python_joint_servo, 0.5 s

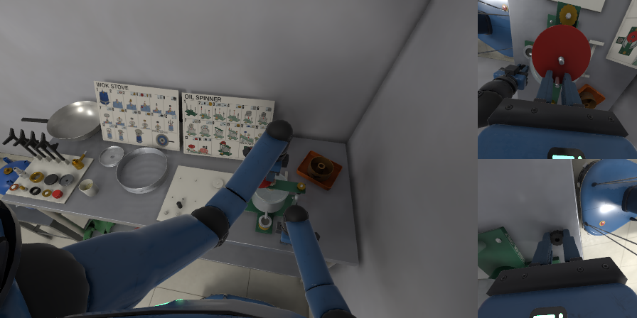R joints -17 1 77 0 -79 -69, 417 -116 15, 1 0 -100, -100 7 -1, 24. L joints -26 32 74 0 -106 -64, 562 -21 234, 0 0 -100, 100 -1 0, 21. Torso joints 835. Base. Camera 102 13 951, 58 10 -81, 17 -98 0
right.servo_j([-0.291, 0.026, 1.349, -0.005, -1.371, -1.213])
right.gripper.move(0.024)
left.servo_j([-0.458, 0.552, 1.286, -0.002, -1.842, -1.122])
left.gripper.move(0.021)
torso.move(0.835)
base.move(0.000, 0.000, 0.000)

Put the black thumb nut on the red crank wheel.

right.servo_j([-0.295, 0.013, 1.418, -0.005, -1.426, -1.217])
right.gripper.move(0.000)
left.servo_j([-0.454, 0.563, 1.336, -0.001, -1.904, -1.117])
left.gripper.move(0.032)
